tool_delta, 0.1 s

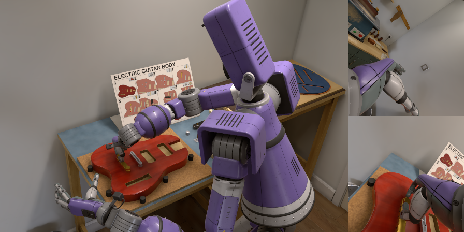R -176 1114 1250, -1 100 1, -39 -1 92, 8, tips 17 30 107, 18 62 108, 6 44 64, -10 42 56. L -248 872 859, -32 -1 95, 94 -12 31, 96, tips 15 12 123, 21 -106 124, 4 -106 125, -13 -107 122. Base. Camera 1181, 3 58 81, 100 -5 0

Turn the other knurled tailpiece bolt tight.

R499500501502499448504t500498499i500502499m500500500r500500500 L500500500 B500500500
